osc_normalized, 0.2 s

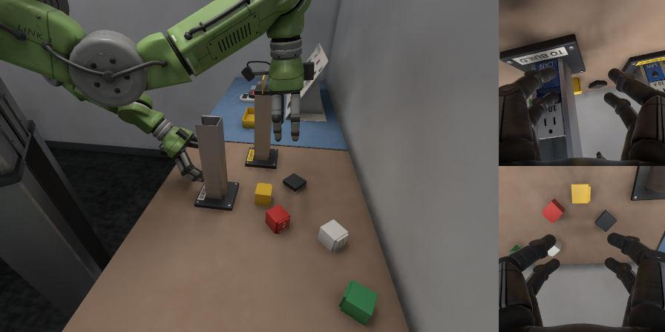R 454 -280 243, 8 -7 -99, 66 75 0, 64, tips 18 -40 146, 18 40 146, -18 40 146, -18 -40 146. L 317 -100 70, 55 -47 -69, 76 63 17, 64, tips 18 40 147, 18 -40 147, -18 -40 146, -18 40 147. Base. Camera 127 -647 492, 42 68 -60, 85 -52 -1

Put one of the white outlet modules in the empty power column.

[-0.046, -0.311, -0.120, -0.009, -0.004, -0.121, -0.01, 0.000, 0.000, 0.000, 0.000, 0.000, 0.000, 0.000, 0.000, 0.000, 0.000, 0.000, 0.000, -0.055, 0.050, -0.003, 0.000, 0.000, 0.000, -0.03, 0.000, 0.000, 0.000, 0.000, 0.000, 0.000, 0.000, 0.003, 0.006, 0.000, 0.000, 0.000, 0.000, 0.000, 0.000]
